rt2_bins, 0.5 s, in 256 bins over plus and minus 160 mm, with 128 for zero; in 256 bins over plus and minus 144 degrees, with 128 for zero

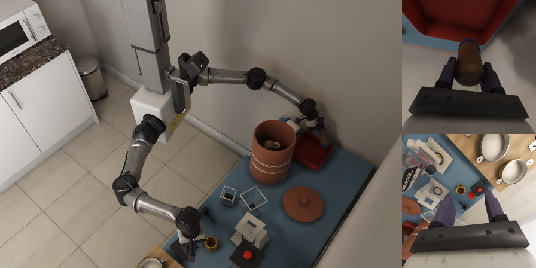R 511 -626 1118, 9 -11 -99, -77 -64 0, 58. L 798 343 864, 60 -14 -79, 22 97 0, 48. Base. Camera 816 -1030 2432, -31 54 -78, 89 45 -5

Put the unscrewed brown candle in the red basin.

0 128 128 128 128 128 128 97 128 128 92 128 128 128 135 128 128 128
